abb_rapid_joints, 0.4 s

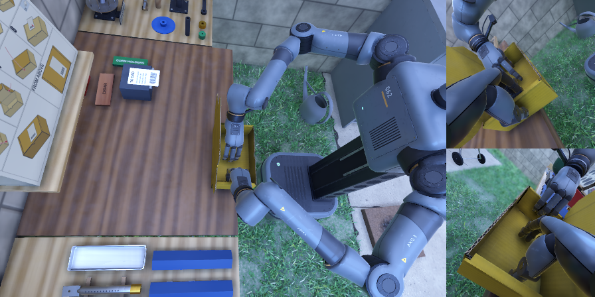R joints 56 44 -62 96 90 -56 -36, 554 -4 778, 2 1 -100, 3 100 2, 80, tips 18 -3 124, 28 94 125, 6 94 124, -17 95 121. L joints 43 61 -45 102 102 -63 -57, 553 153 808, 9 -6 -99, 3 100 -5, 14, tips 16 -31 123, 25 -62 124, 6 -62 124, -14 -61 121. Torso joints 559. Base. Camera 739 359 1636, -16 -38 -91, -99 3 16
T_ROB_R: MoveAbsJ [56.2,43.6,-61.5,96.2,89.8,-55.7,-35.8], vmax, fine, tool0;
T_ROB_R: g_MoveTo 80.5;
T_ROB_R: Set_thumb [17.6,-2.6,123.8];
T_ROB_R: Set_index [27.9,94.5,124.9];
T_ROB_R: Set_middle [5.6,94.3,123.8];
T_ROB_R: Set_ring [-16.9,94.8,120.9];
T_ROB_L: MoveAbsJ [43.3,61.1,-44.8,102.3,101.9,-63.1,-56.7], vmax, fine, tool0;
T_ROB_L: g_MoveTo 14.1;
T_ROB_L: Set_thumb [15.7,-31.2,123.0];
T_ROB_L: Set_index [24.8,-61.7,124.2];
T_ROB_L: Set_middle [5.6,-61.8,124.5];
T_ROB_L: Set_ring [-13.8,-60.8,120.7];
Set_torso [559.3];
Set_base [0.0,0.0,0.0];

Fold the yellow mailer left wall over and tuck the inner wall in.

T_ROB_R: MoveAbsJ [55.3,43.1,-61.9,95.0,90.1,-55.3,-37.3], vmax, fine, tool0;
T_ROB_R: g_MoveTo 65.6;
T_ROB_R: Set_thumb [16.6,2.2,124.4];
T_ROB_R: Set_index [27.9,92.4,125.8];
T_ROB_R: Set_middle [5.6,93.3,124.8];
T_ROB_R: Set_ring [-16.5,95.0,120.9];
T_ROB_L: MoveAbsJ [43.7,60.9,-44.9,102.1,101.9,-63.4,-56.3], vmax, fine, tool0;
T_ROB_L: g_MoveTo 0.1;
T_ROB_L: Set_thumb [19.7,-63.0,109.0];
T_ROB_L: Set_index [23.9,-46.1,118.3];
T_ROB_L: Set_middle [5.6,-53.2,121.2];
T_ROB_L: Set_ring [-13.8,-56.2,119.0];
